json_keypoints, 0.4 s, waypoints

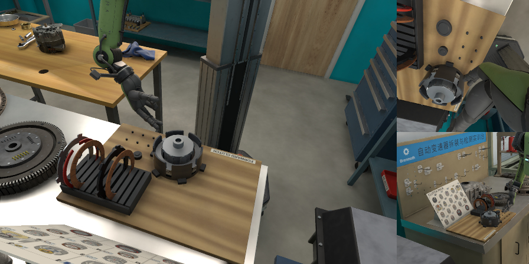R 48 -464 146, 94 32 -11, -15 11 -98, 96, tips 15 -11 123, 24 106 124, 6 103 125, -10 40 66. Base. Camera 594 -754 617, -57 49 -66, 60 80 7
{"arm": {"points": [-65.0, -502.2, 158.6, 56.7, -470.1, 202.5, 39.3, -457.7, 88.5], "thumb": [14.7, -11.2, 123.3], "index": [23.6, 105.8, 124.3], "middle": [5.9, 102.9, 125.2], "ring": [-9.9, 40.4, 65.8]}, "base": [0.0, 0.0, 0.000]}

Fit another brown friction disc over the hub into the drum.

{"arm": {"points": [-61.0, -504.4, 158.5, 63.3, -488.3, 193.8, 46.7, -465.3, 96.8], "thumb": [14.7, 4.2, 124.1], "index": [23.8, 94.0, 125.2], "middle": [5.9, 94.4, 125.5], "ring": [-9.9, 40.7, 64.9]}, "base": [0.0, 0.0, 0.001]}
